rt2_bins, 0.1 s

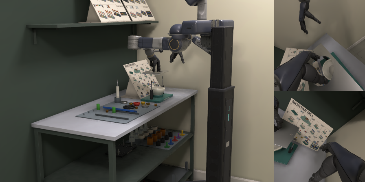R 457 -398 275, 0 0 -100, 100 -1 0, 96, tips 15 -12 123, 21 106 124, 4 106 125, -13 107 122, -28 104 102. L 487 -133 228, 1 1 -100, -15 99 0, 77, tips 17 -8 128, 23 -101 126, 7 -100 126, -10 -40 66, -22 -40 59. Base. Camera -1105 2174 644, 60 -78 -20, -79 -61 -1

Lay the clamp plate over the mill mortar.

0 128 128 128 128 128 128 0 128 128 128 128 128 128 128 128 128 128 128 128 128 128 128 129 122 119 128 128 124 0 128 128 128 128 127 127 128 128 128 128 128 128 128 128 128 128 128 128
